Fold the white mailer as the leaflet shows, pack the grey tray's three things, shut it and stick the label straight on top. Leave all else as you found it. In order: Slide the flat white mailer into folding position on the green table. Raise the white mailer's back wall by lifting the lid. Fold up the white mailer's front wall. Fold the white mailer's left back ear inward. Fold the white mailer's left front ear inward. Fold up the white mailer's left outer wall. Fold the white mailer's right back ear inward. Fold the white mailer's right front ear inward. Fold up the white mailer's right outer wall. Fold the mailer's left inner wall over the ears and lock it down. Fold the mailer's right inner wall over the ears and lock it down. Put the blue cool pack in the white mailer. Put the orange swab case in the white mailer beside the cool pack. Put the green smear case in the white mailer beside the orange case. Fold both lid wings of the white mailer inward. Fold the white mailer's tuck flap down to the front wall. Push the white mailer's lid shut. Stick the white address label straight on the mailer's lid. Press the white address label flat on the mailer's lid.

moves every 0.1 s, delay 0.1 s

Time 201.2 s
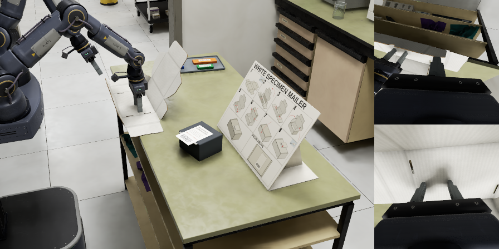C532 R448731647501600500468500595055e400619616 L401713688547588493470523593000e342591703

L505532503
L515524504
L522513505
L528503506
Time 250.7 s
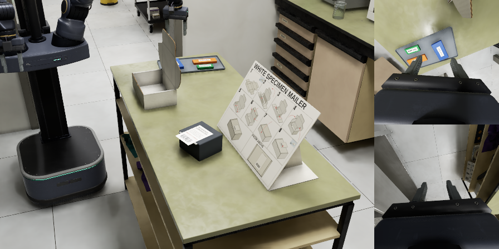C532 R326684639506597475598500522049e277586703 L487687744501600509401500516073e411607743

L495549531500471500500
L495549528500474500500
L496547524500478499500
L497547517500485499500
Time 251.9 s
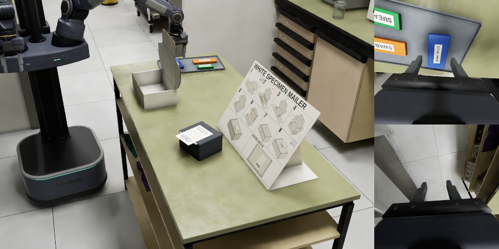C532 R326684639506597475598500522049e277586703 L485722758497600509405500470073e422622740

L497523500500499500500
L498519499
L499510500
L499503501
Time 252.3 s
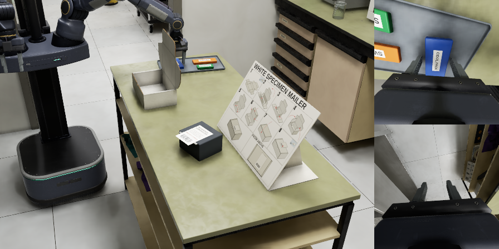C532 R326684639506597475598500522049e277586703 L485730758497600509405500469073e424627739

hold
L498498500500500500497
L499498500
hold
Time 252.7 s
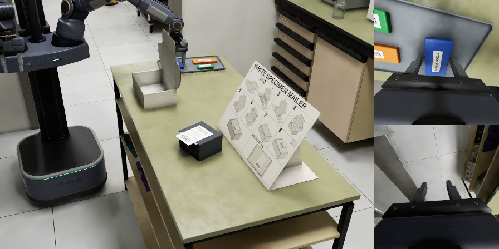C532 R326684639506597475598500522049e277586703 L485730758497600509405500469073e424627739

L499499501
hold
L499499500500500499497
L499499500
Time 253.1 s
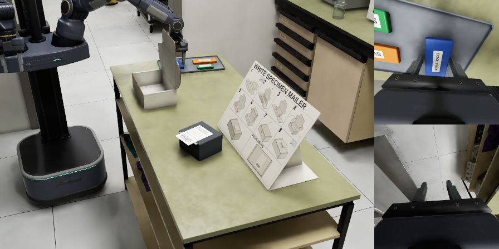C532 R326684639506597475598500522049e277586703 L485730758497600509405500469067e424627739

L499499500500500500497
L499499501
L499499501500500500497
hold
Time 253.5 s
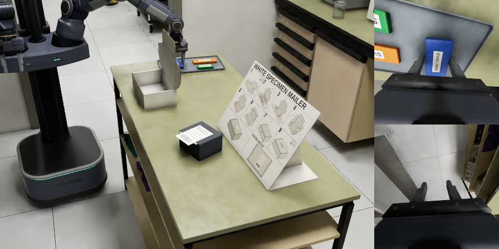C532 R326684639506597475598500522049e277586703 L485730758497600509405500469061e424627739

L499498500500500500497
hold
L499499501500500500497
hold
L498499501500500500497
hold
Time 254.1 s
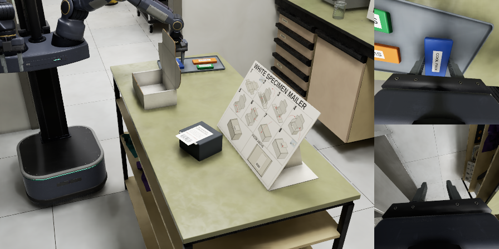C532 R326684639506597475598500522049e277586703 L485730758497600509405500469058e424627739

hold
L499499500
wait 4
L498499500
hold
hold
hold
L499484500
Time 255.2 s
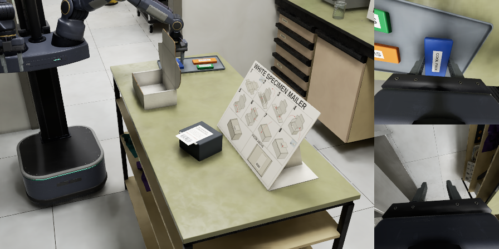C532 R326684639506597475598500522049e277586703 L485730758497600509405500469058e424627739

L499469500
L499457499500502499500
L499453495500505500500
L500449489500511500500e484477501
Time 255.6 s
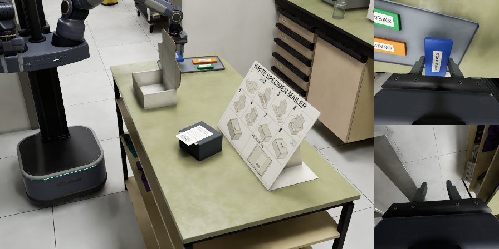C532 R326684639506597475598500522049e277586703 L485715757497600509404500472058e419618740

L502448483500517500500
L503446476500523500500
L503444471500528500500
L501447469500530500500
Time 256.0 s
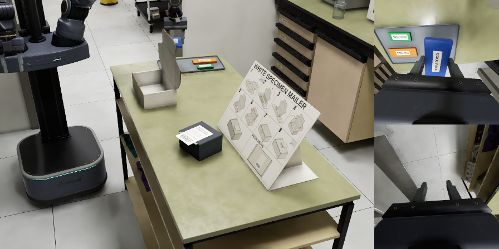C532 R326684639506597475598500522049e277586703 L486692747501600510400500504058e412608742

L499449467500531500500
L489455466500532500500
L477460463500534500500
L462472462500535500500
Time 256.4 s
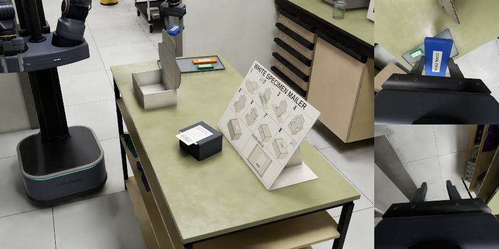C532 R326684639506597475598500522049e277586703 L482673732505600508413500550058e404600744

L451482460500535500500
L444493456500532500500e463478505
L444501455500527500500e468485500
L449510453500522501500
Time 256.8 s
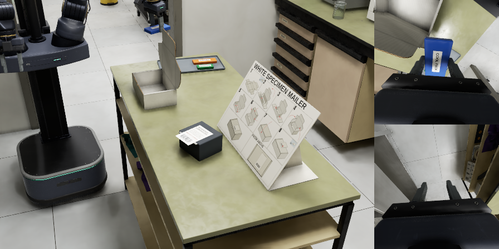C532 R326684639506597475598500522049e277586703 L461670714509599505445500584058e389591746

L457517453500518501500
L475523456500512500500
L491526459500508500500
L507528463
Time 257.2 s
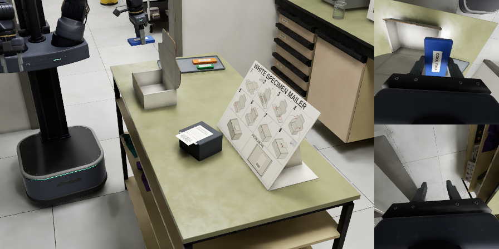C532 R326684639506597475598500522049e277586703 L449679695509599504463500593058e385594738

L516530465499502500500
L520531466
L521531466499501500500
L521530466
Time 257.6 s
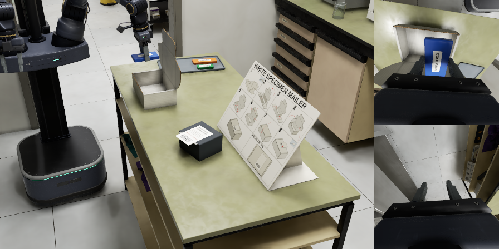C532 R326684639506597475598500522049e277586703 L457692680509600504465500594058e393608724

L520530466499501500500
L521530466
L519528469500501499500
L512518481
